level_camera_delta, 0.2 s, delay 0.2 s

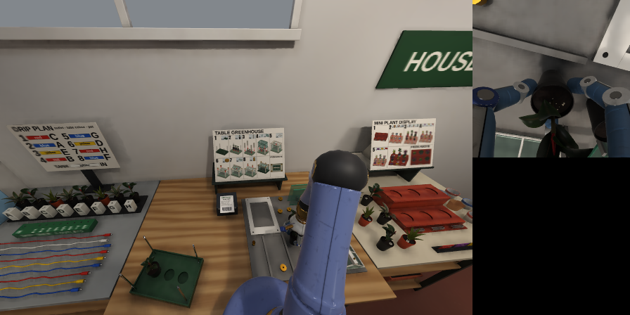R 281 745 392, 0 100 0, 18 0 98, 42, tips 0 -28 146, 26 15 147, -25 15 147. Base. Camera 804, 0 58 81, 100 0 0

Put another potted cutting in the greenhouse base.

R500493500500500500484t500514494i482490492m518489491
